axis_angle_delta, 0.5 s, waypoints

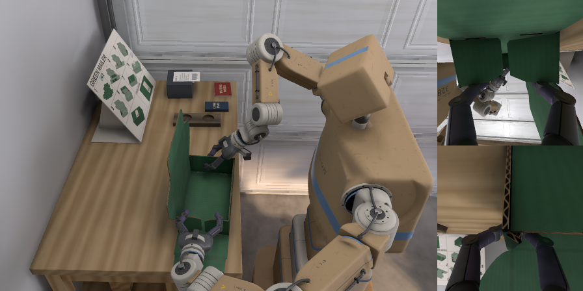R 461 -111 868, 68 -1 -74, 2 100 0, 3, tips 0 -11 142, 0 8 142. L 454 136 897, -4 -98 -21, 100 -5 2, 74, tips 0 45 146, 0 -46 147. Base. Camera 362 853 1825, 5 -74 -67, -100 -7 1

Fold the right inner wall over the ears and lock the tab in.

right position: 0.2 -0.3 -0.2; rotation: -0.05 -1.00 0.00 1.7; gripper: 0.0; thumb: 0.0 1.2 -0.5; index: 0.0 -1.6 -0.6
left position: -0.1 0.0 -0.4; rotation: 0.25 0.95 0.18 0.5; gripper: 7.2; thumb: 0.0 -0.1 0.0; index: 0.0 0.2 0.0
base: 0.0 0.0 0.0
